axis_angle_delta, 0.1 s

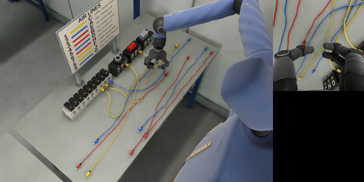R 701 -469 950, 2 -1 -100, 86 50 2, 24, tips 0 -24 159, 15 22 160, -15 22 160. Base. Camera 125 410 2230, 36 -42 -83, -76 -65 0

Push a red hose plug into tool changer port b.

position: -3.0 -1.9 -0.7; rotation: 0.06 0.05 -1.00 13.0; thumb: 0.0 0.0 0.0; index: 0.0 0.1 0.0; middle: 0.0 0.0 0.0
base: 0.0 0.0 0.0
